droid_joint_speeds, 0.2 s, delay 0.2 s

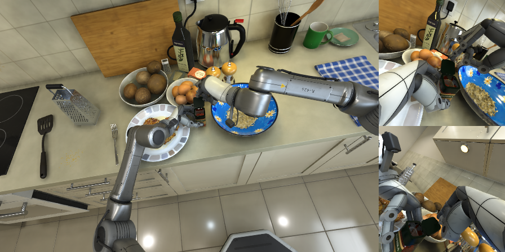R joints 82 31 -63 85 -144 34 -131, 727 170 132, 47 41 -78, 55 55 62, 0, tips 22 48 87, 19 51 134, 7 47 80, -11 43 72. L joints 34 50 -19 91 -97 51 -138, 681 183 46, 2 -81 -59, -100 -5 5, 39, tips 14 -22 134, 25 -76 135, 7 -78 136, -11 -75 131. Torso joints 655. Camera 251 191 708, 52 5 -86, -12 -98 -13

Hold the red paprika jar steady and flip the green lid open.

[0.09, 0.22, 0.02, 0.19, 0.20, 0.06, -0.03, 0.99, 0.000, 0.000, 0.000, 0.000, 0.000, 0.000, 0.000, 0.000, 0.000, 0.000, 0.000, 0.000, 0.00, 0.00, 0.00, -0.01, 0.01, 0.00, 0.00, 0.43, -0.005, 0.005, 0.004, -0.001, -0.002, 0.000, -0.005, -0.002, 0.002, 0.000, -0.020, 0.000, 0.000]
